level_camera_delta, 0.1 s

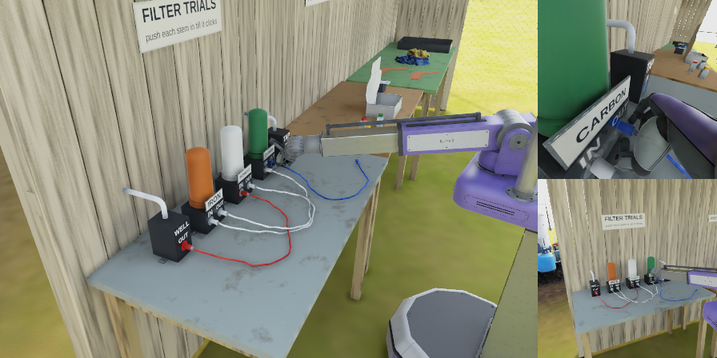R 20 806 1567, -50 85 16, 30 0 95, 10, tips 17 27 104, 17 69 105, 7 35 80, -8 30 73, -17 31 64. Base. Camera 837, 0 48 88, 100 1 0

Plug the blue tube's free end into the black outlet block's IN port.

R519481501500503500503t500497499i500502500m499501503r500501503l500501502 B500500500
